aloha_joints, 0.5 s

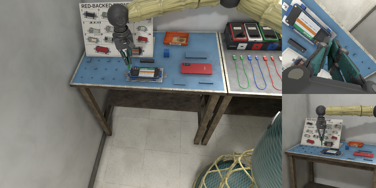R joints 91 21 90 83 91 91 -90, 828 30 964, 0 0 -100, 48 88 0, 6. Torso joints 633. Base. Camera 271 425 1585, 46 -37 -81, -72 -69 -9
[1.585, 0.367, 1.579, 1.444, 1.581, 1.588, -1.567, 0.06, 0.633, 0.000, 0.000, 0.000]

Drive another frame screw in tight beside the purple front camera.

[1.608, 0.364, 1.572, 1.439, 1.603, 1.598, -2.605, 0.00, 0.626, 0.000, 0.000, 0.000]
